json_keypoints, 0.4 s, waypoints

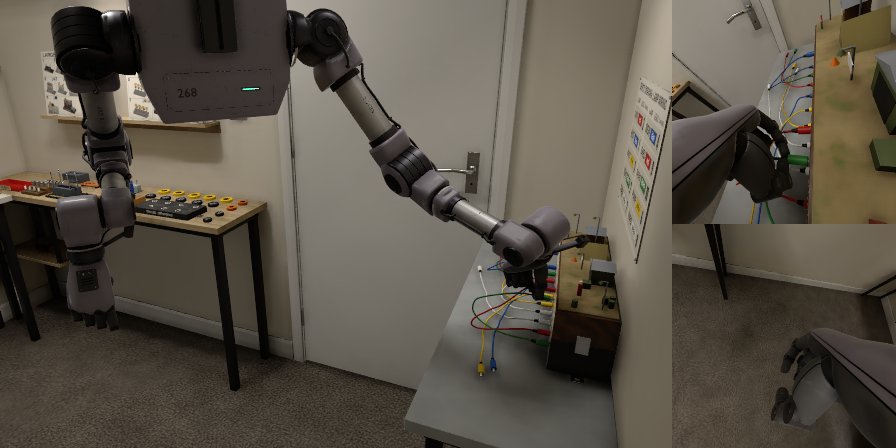R 89 -279 137, -48 -4 -87, 87 1 -48, 10, tips 15 29 108, 22 64 110, 5 43 74, -11 40 66, -27 38 59. L 350 599 97, 16 13 -98, 95 -28 12, 0, tips 14 -37 108, 21 -51 110, 5 -45 63, -12 -43 56, -28 -40 51. Base. Camera 1051 -176 646, -86 36 -35, 40 92 -3
{"right": {"points": [147.2, -274.2, 241.8, 76.0, -278.7, 144.2, 102.3, -278.4, 129.6], "thumb": [15.4, 28.9, 108.4], "index": [22.5, 64.5, 109.6], "middle": [5.0, 43.5, 74.3], "ring": [-11.3, 39.8, 66.2], "little": [-27.1, 37.7, 59.1]}, "left": {"points": [330.6, 584.0, 214.0, 359.2, 596.6, 97.7, 340.1, 602.3, 95.4], "thumb": [13.8, -37.2, 108.3], "index": [21.2, -51.4, 110.3], "middle": [5.0, -44.8, 63.2], "ring": [-11.8, -43.1, 55.9], "little": [-27.7, -40.0, 51.1]}, "base": [0.0, 0.0, 0.000]}

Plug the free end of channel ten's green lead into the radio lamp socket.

{"right": {"points": [147.3, -274.2, 241.8, 75.8, -278.7, 144.3, 102.6, -278.4, 129.5], "thumb": [15.0, 28.8, 108.5], "index": [22.4, 64.7, 109.6], "middle": [5.0, 43.4, 73.8], "ring": [-11.3, 39.8, 66.3], "little": [-26.7, 37.8, 59.2]}, "left": {"points": [336.0, 587.9, 215.6, 364.6, 600.8, 99.3, 345.5, 606.5, 97.0], "thumb": [16.4, -43.4, 106.2], "index": [21.2, -45.5, 106.3], "middle": [5.0, -44.8, 63.5], "ring": [-11.7, -42.6, 57.2], "little": [-27.7, -40.0, 52.1]}, "base": [-0.1, -0.1, 0.000]}
